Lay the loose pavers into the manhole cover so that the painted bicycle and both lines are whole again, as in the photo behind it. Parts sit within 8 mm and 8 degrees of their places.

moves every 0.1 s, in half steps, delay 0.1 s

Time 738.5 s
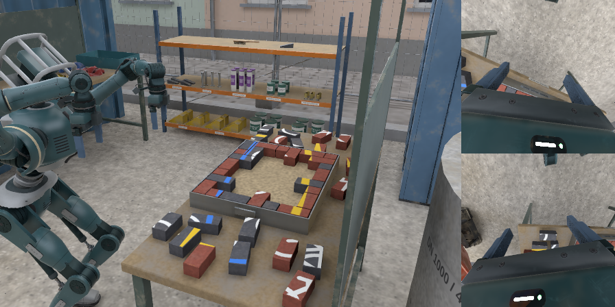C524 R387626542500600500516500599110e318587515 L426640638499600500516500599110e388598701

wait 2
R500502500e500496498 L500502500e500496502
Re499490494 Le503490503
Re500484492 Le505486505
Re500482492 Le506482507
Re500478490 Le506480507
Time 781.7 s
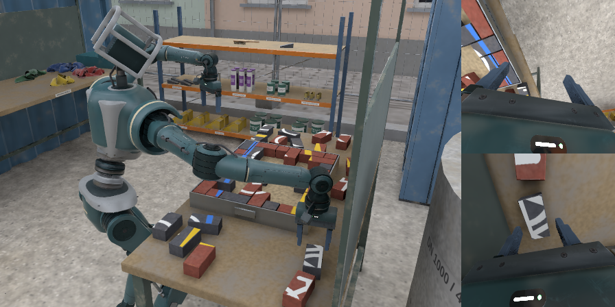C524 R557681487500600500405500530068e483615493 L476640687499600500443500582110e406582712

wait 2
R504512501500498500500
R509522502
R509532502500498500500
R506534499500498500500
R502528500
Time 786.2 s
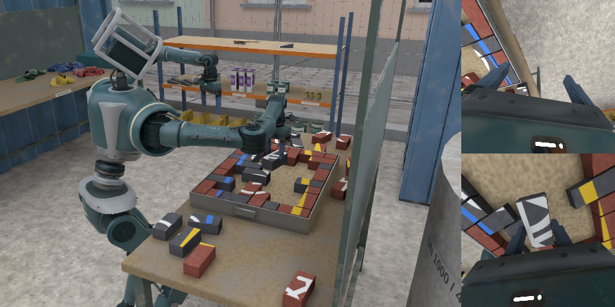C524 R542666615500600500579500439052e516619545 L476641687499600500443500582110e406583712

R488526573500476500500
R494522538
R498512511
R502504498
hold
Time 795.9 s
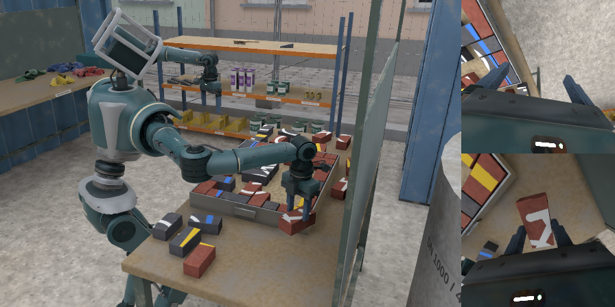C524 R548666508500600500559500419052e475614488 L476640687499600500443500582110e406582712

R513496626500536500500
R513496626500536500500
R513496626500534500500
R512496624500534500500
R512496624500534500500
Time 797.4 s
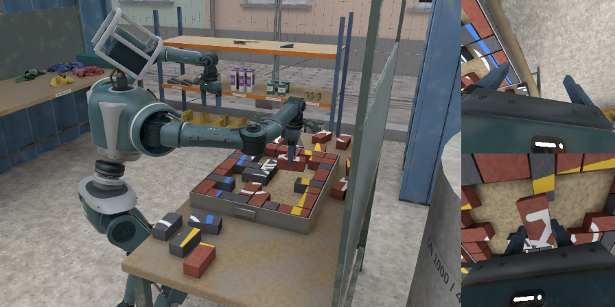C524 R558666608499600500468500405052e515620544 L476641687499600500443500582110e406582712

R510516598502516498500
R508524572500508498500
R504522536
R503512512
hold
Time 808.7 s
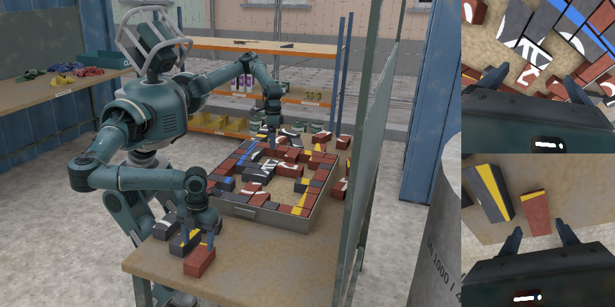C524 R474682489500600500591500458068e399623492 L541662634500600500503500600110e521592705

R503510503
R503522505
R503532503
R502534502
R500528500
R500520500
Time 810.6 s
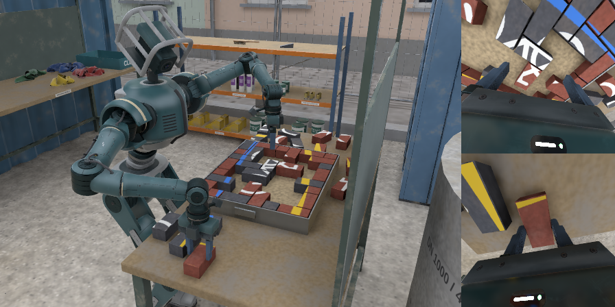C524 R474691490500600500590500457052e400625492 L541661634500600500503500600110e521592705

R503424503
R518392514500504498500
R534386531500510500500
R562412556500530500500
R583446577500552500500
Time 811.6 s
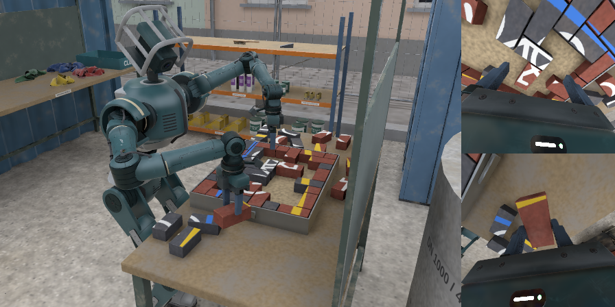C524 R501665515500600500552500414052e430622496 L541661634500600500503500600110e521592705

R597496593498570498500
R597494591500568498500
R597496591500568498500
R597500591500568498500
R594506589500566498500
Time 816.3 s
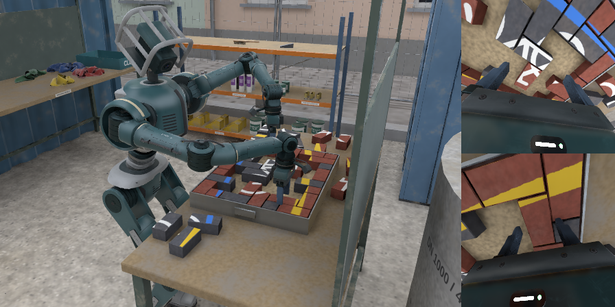C524 R545685560500600500458500409068e475629534 L541662634500600500503500600110e521592705

R478410485 L552508591500456500460
R460408470 L559512603500436500500
R439424448 L562516609500426500500
R419452434 L564520608500424500500
R409476426 L564522608502424500500
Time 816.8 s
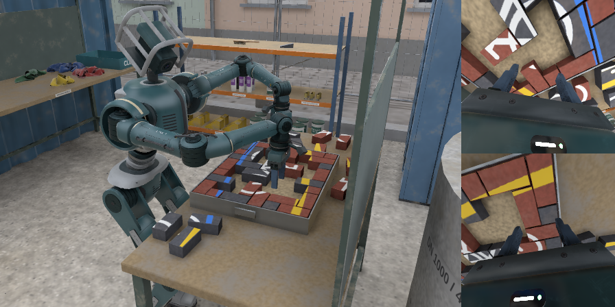C524 R537664554501600500458500409068e469620523 L554664657500600499460500592072e514599720

R406494423 L562524609502424500500
R404502423 L562528607500424500500e483534526
R402502424 L562530607500424498500
R404502423 L562534607502424498500
R404504423 L560538601502430500500
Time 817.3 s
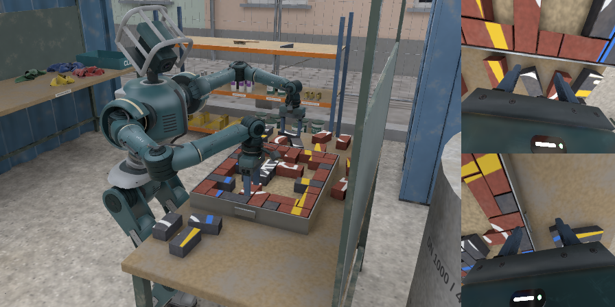C524 R513661534501600500458500409068e446621502 L570671685499600499410500544068e509607728

R404504423 L550542583502448500500
R404502423 L537542561502470498500
R404500423 L522530532500488498500
R409500425502500502500 L509516510
R422500436 L502506498
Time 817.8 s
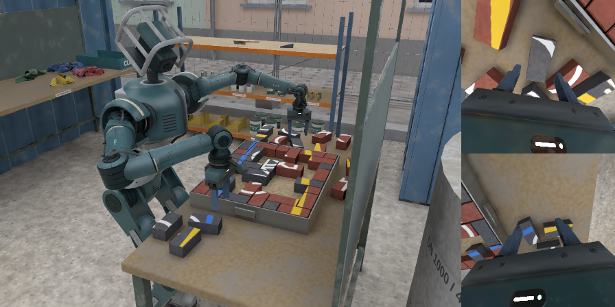C524 R488661513501600499458500409068e417621493 L581681705500600500400500504068e511611726

R437500451
R465500473
R488500491
hold
hold
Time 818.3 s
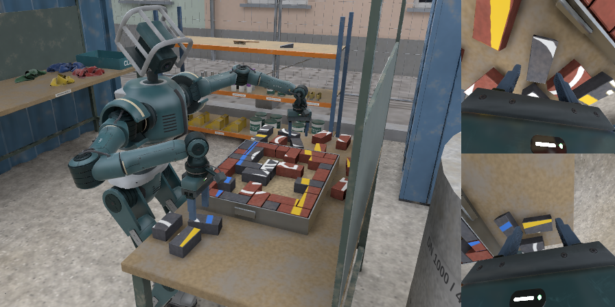C524 R474661503500600500458500409068e401620492 L581682705500600500400500504068e511611726

hold
L499510494500498500500
L496522491500496500500
L496530493
L497532497
L500528498
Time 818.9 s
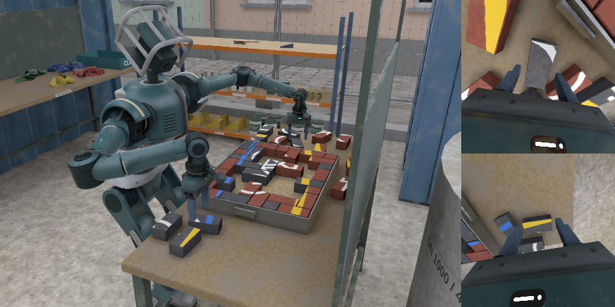C524 R474661503500600500458500409068e401620492 L581687704500600500400500503068e512612725

L500520500
L500512500
L500508500
hold
hold
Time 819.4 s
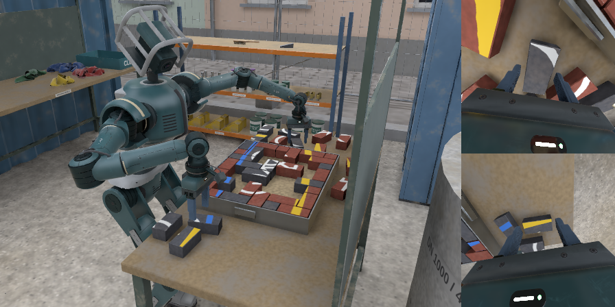C524 R474661503500600500458500409068e401620492 L581691703500600500400500503068e512613725

L500500500500500500473
hold
hold
hold
hold
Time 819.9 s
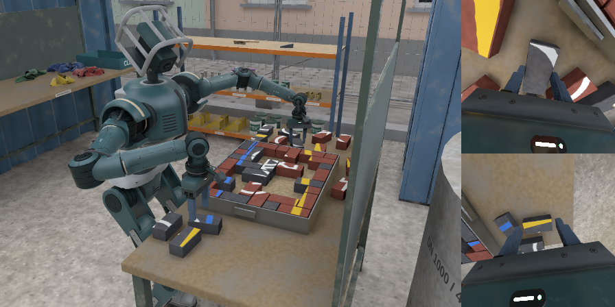C524 R474661503500600500458500409068e401620492 L581691703500600500400500502052e513614725

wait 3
L500468500
L500434498e490476509
R500500498 L493400489
L480388476500502500500
L458408452500508500500
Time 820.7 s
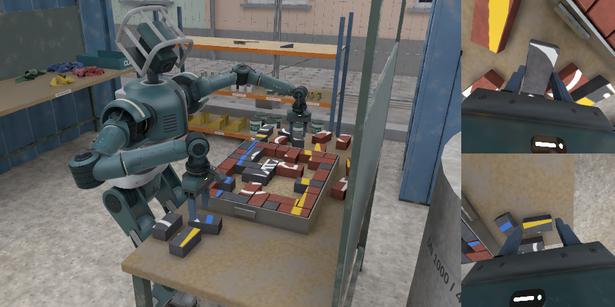C524 R474661503500600500458500409068e401620492 L581683703500600500400500502052e511610726

L436440428500516500500
L424468413500520500500
L421484407500520500500
L419494408500522500500e497496503
L417496408498522500500e503488495
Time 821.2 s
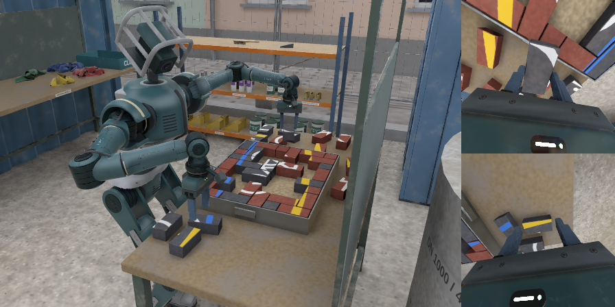C524 R474661502500600500458500409068e401620492 L564665685500600501401500516052e506608731

L417498406498522500500
L417500406498522502500
L419504406500522502500
L422508409500520500500
L433518425498514500500e530482460
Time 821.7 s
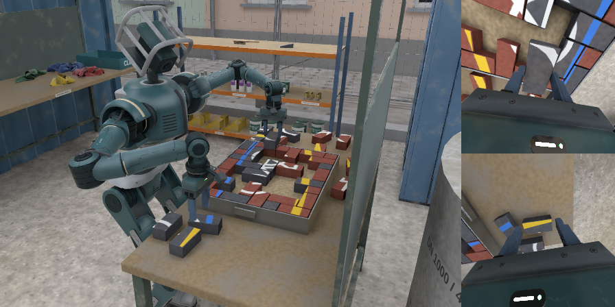C524 R474661503500600500458500409068e401620492 L543666661500600501406500535052e509605727

L451526446498508500500e525486466
L472522469
L489514488
hold
hold
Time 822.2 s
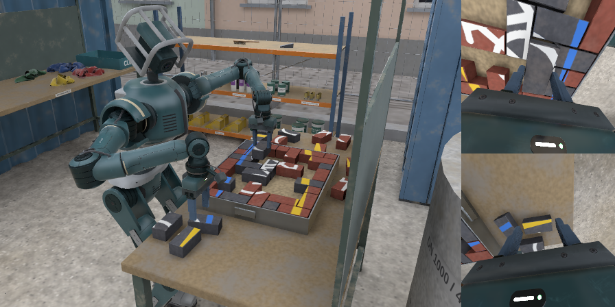C524 R474661502500600500458500409068e401620492 L532671648501600500409500542052e515602720

hold
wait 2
L502506502
L502514502
L502518500
L500516500500502500500
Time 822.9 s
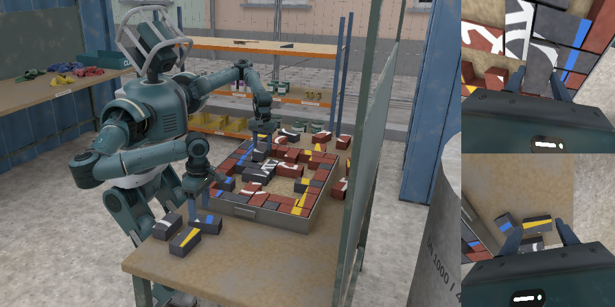C524 R474661502500600500458500409068e401620492 L533674649500600500409500542052e515603720

L500518500
L500522500
L500526500
L498526500
L500522500
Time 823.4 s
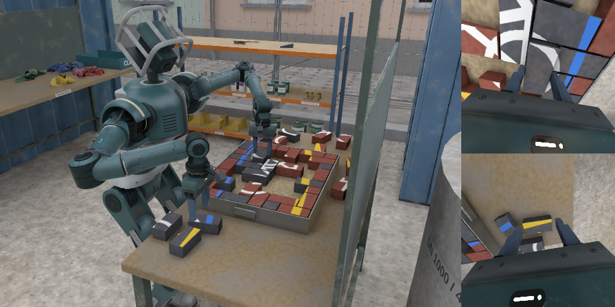C524 R474661502500600500458500409068e401620492 L533680649500600500409500542052e516605719

L500514500
L500508500
L500502500
L500500500
hold
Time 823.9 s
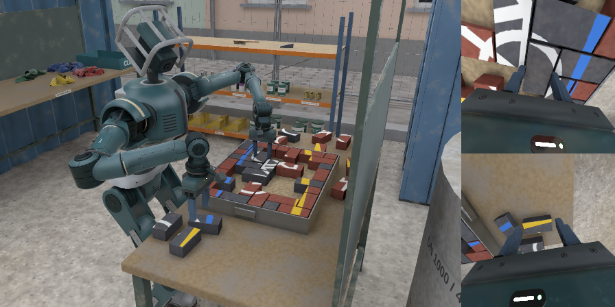C524 R474661502500600500458500409068e401620492 L533684649500600500409500542052e517607718

hold
hold
L498500500500500500516
hold
L500500500
L500500500
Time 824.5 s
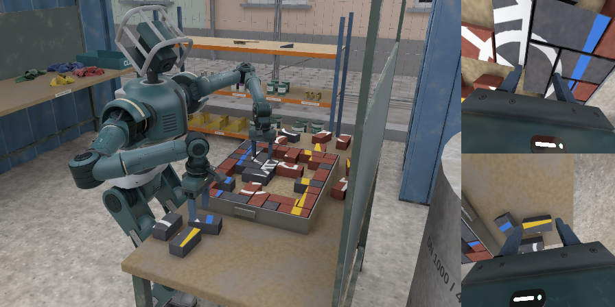C524 R474661502500600500458500409068e401620492 L533685649500600500409500542067e517607718

hold
hold
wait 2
L504472509
L510446524
L523446556500502500500
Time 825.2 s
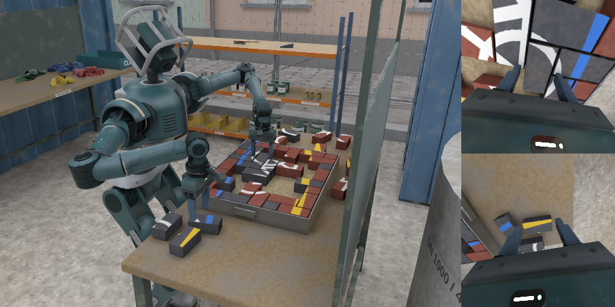C524 R474661502500600500458500409068e401620492 L533683649500600500409500542068e516607719

L537464588500504500500e444510562
L545480607500506500500
L544492611502508500500
L544498611502508500500
L546500611502506500500
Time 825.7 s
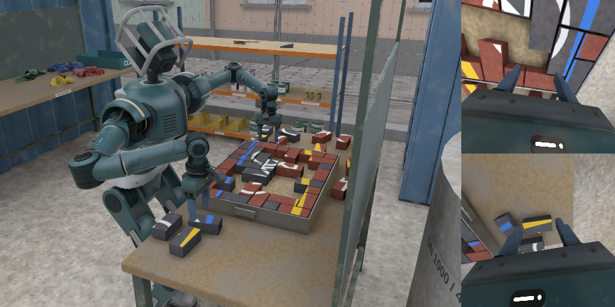C524 R474661503500600500458500409068e401620492 L542674671500600499411500546068e502611734

L546500611502506500500
L546504611502506500500
L546508611502506500500
L543516605502506500500
L534528585502506500500
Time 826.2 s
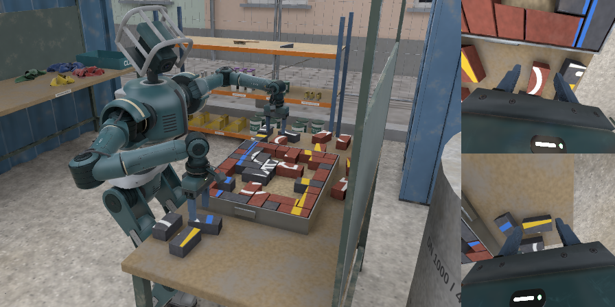C524 R474661502500600500458500409068e401620492 L554674701500600500414500551068e491617742

L524538560
L513530530
L506516509
L502506500
L500502498500500500500
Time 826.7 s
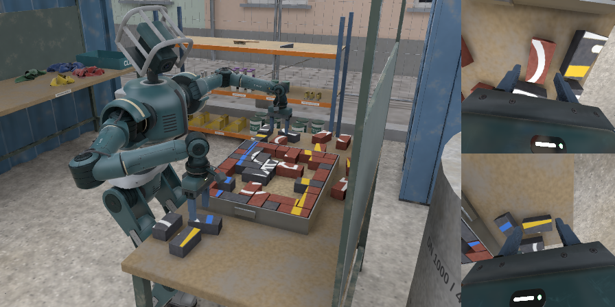C524 R474661502500600500458500409068e401620492 L559681714500600500415500553068e490618742

hold
hold
L500500500
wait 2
L500512500
L498522502
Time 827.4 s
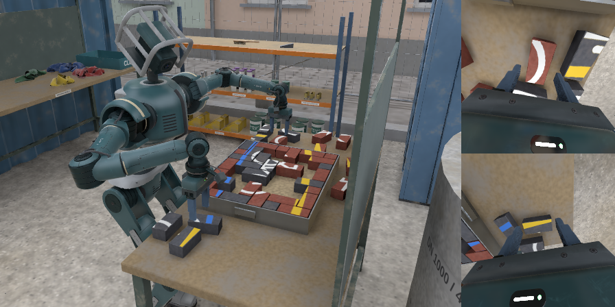C524 R474661502500600500458500409068e401620492 L559682714500600500415500553068e490618742

L498532502
L500534500
L500528500
L500520500
L500514500
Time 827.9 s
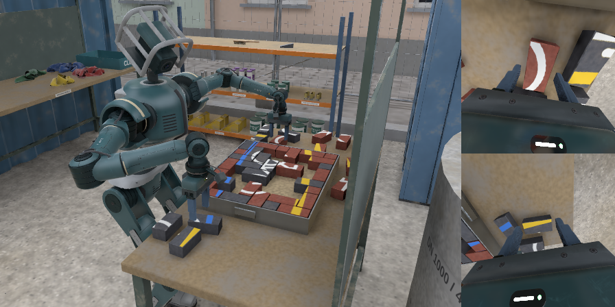C524 R474661502500600500458500409068e401620492 L559689714500600500415500553068e491618742

L500508500
hold
hold
L500500500500500500473
hold
hold
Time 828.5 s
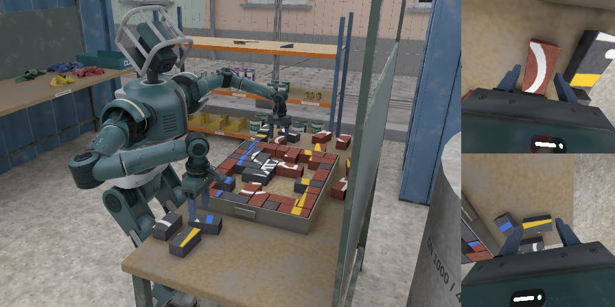C524 R474661502500600500458500409068e401620492 L559691714500600500415500553065e492618742

hold
hold
hold
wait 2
L500468500
L500434498
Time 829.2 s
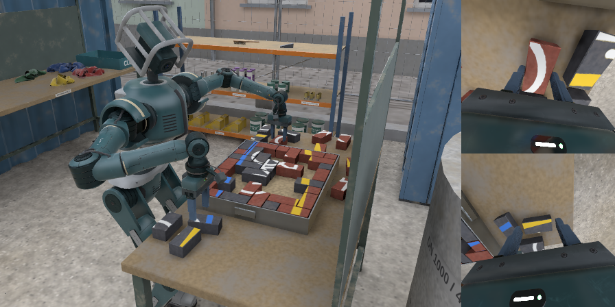C524 R474661502500600500458500409068e401620492 L559691715500600500415500553052e492618742

L499400486500506498500
L495390470500516500500
L489408443500542500500
L482440420500568500500
L478468406500582500500
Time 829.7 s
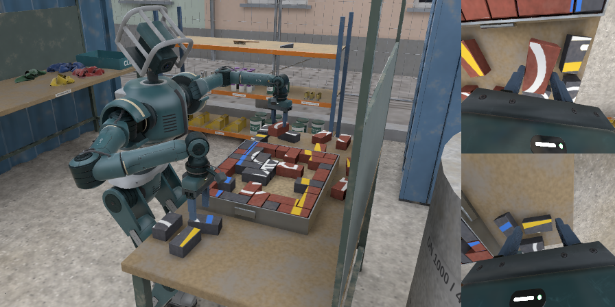C524 R474661503500600500458500409068e401620492 L557668706500600500429500570052e491617742

L478484403500586500500
L478492403500586500500e535476475
L478498403500584500500e538472471
L478502403500584500500e543472465
L478506404500582500500e544474461
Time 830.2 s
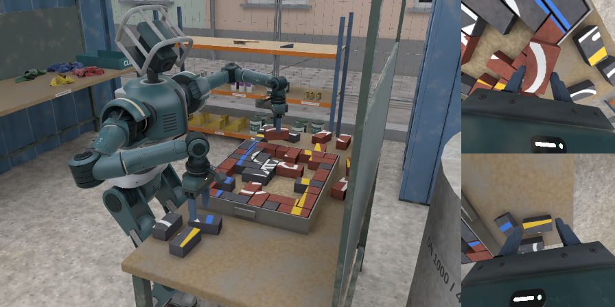C524 R474661503500600500458500409068e401620492 L552666681500600500499500600052e500612736

L481516418500566500500
L486526440500544500500
L492522467500522500500
L497510488
L500502500
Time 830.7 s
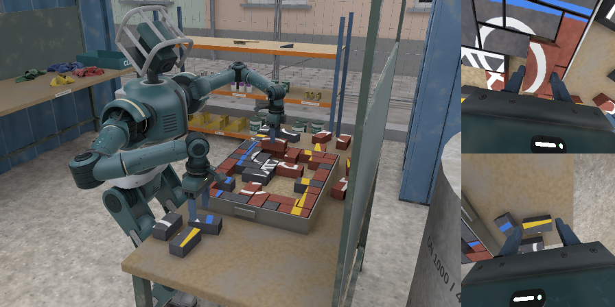C524 R474661502500600500458500409068e401620492 L548671664500600500542500591052e509608728

hold
hold
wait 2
L498506498
L497514497
L498518498
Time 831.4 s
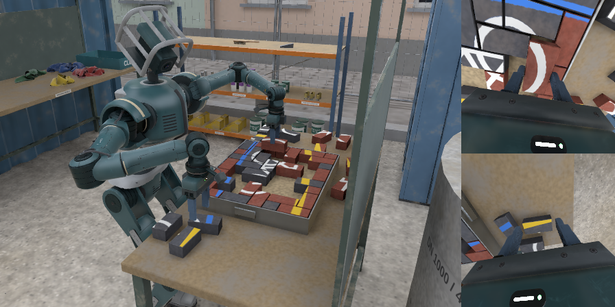C524 R474661502500600500458500409068e401620492 L548672665500600500542500591052e509608728

L500516498
L500520500
L500522500
L500524500
L498524500
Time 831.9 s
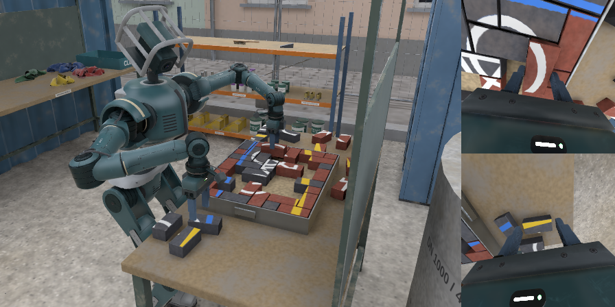C524 R474661502500600500458500409068e401620492 L548678664500600500542500591052e510610727

L500520500
L500516500
L500508500
L498504500
hold
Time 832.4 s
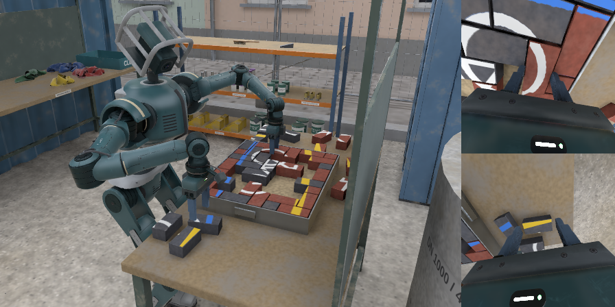C524 R474661502500600500458500409068e401620492 L548684664500600500542500591052e510611727

hold
hold
L500500500500500500516
hold
L500498498
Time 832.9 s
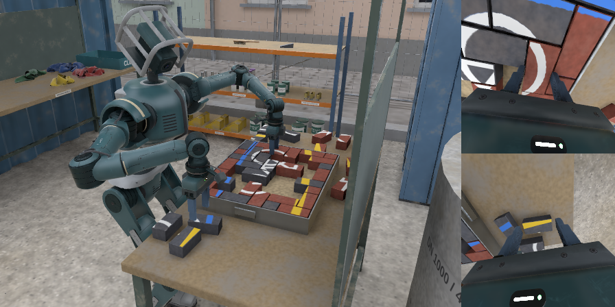C524 R474661502500600500458500409068e401620492 L548685664500600500542500591057e510611727

hold
hold
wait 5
L501470512500496500500
L501444531500490500500
L499444566498470500500
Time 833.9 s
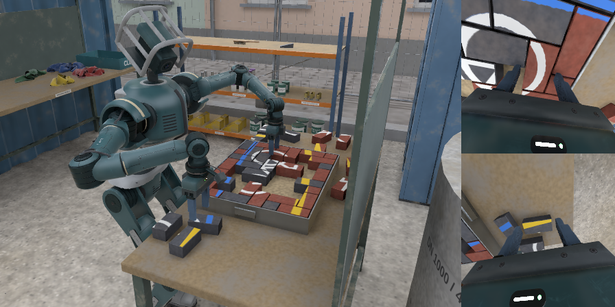C524 R474661502500600500458500409068e401620492 L548682665500600500541499591068e510611727

L499464601500450500500
L499482621500436500500
L498494626500434500500
L498500626500432502500
L498500626500432502500
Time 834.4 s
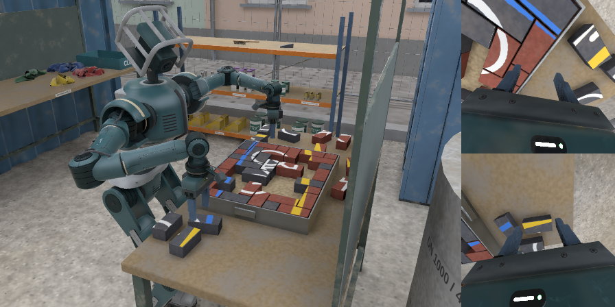C524 R474661503500600500458500409068e401620492 L547674690501600500498500600068e492617741

L498500626500432500500e437538523
L498500626502432500500
L500502623502432500500
L498502626502432500500
L498508626500434500500
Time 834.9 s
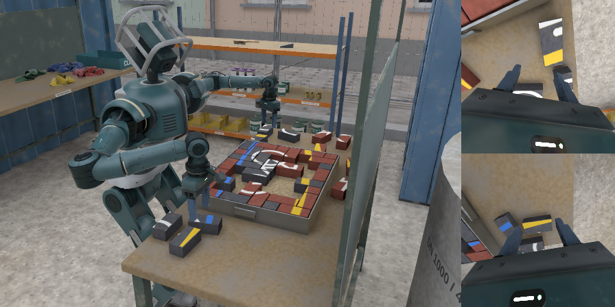C524 R474661502500600500458500409068e401620492 L547674724500600500439500579068e476625748

L499516619500438500500e480514503
L500528597502456500500
L499536568502476500500
L500530537502490500500
L503516512
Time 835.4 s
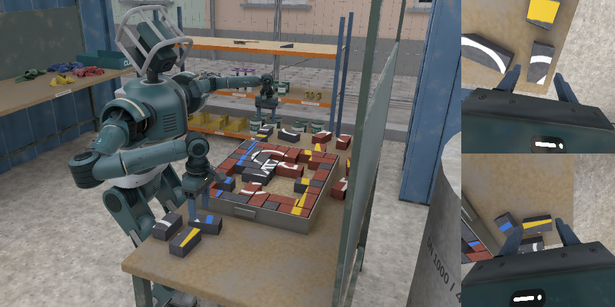C524 R474661502500600500458500409068e401620492 L546679751500600499410500543068e471628748

L502506500
hold
hold
hold
hold
L500512498500502500500
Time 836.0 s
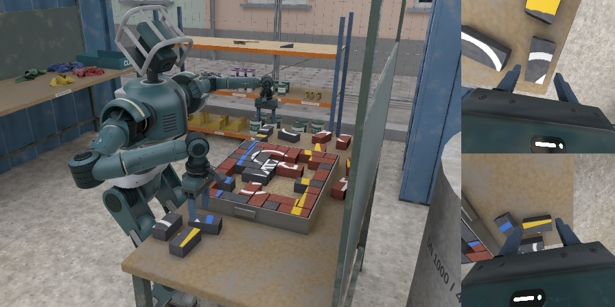C524 R474661502500600500458500409068e401620492 L546681753500600500409500542068e471627748

L500524498500504500500
L500532498500504500500
L502532500500504500500
L502528500
L500522500
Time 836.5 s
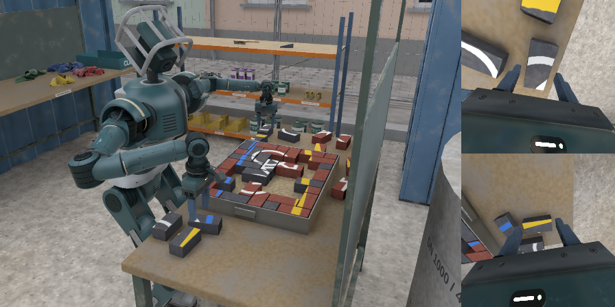C524 R474661502500600500458500409068e401620492 L546688752500600500411500545068e471627748

L500514500
L500508500
L500502500
Le500506500
L500500500500500500473
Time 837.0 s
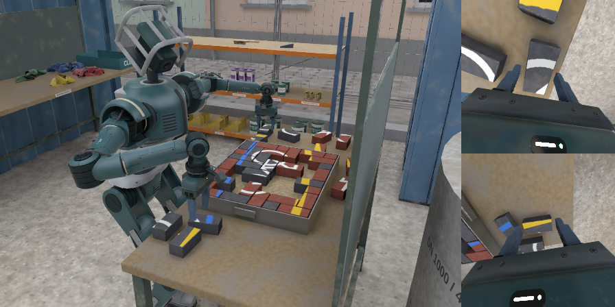C524 R474661502500600500458500409068e401620492 L546691752500600500411500545068e472627748

L500500500
hold
hold
hold
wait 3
L500466500
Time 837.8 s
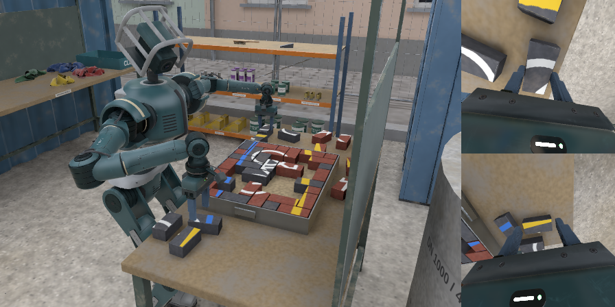C524 R474661502500600500458500409068e401620492 L546691752500600500411500545052e472628748

L501428496
L502398481500498500500e502498500
L503388460500492500500e512498497
L508410426500476500500e518494496
L508442393500458500500e525490494
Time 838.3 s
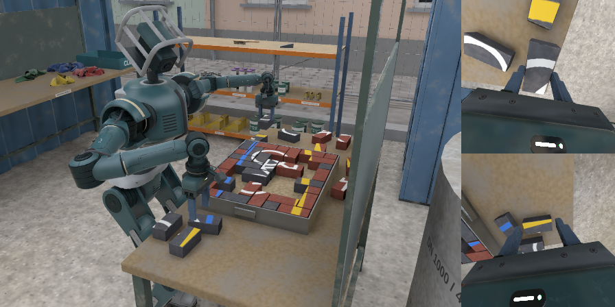C524 R474661503500600500458500409068e401620492 L546673749500600500410500543052e472627748

L510472375500446500500
L509486371498440500500
L509496369498438500500
L511496368498438498500
L511498368500438498500
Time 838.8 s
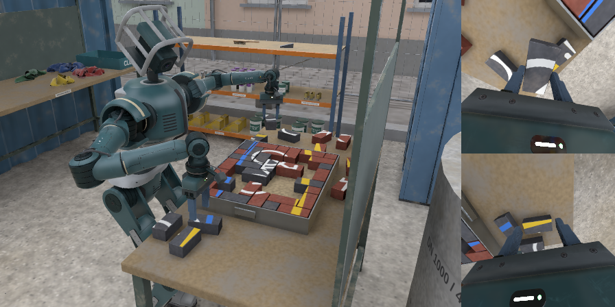C524 R474661503500600500458500409068e401620492 L549665718500600500400500496052e481622746

L509496369500438500500
L509496369498438500500
L511496368498438498500
L511498368498438498500e580458436
L511498368498438500500e578458429
